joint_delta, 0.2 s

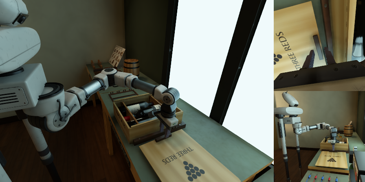R joints -46 96 92 107 87 90 115, 722 -52 64, 0 6 -100, -8 100 6, 34. Torso joints 549. Base. Camera 377 -508 576, 34 83 -44, 92 -38 1

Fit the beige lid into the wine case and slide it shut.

R501492510500510492499496
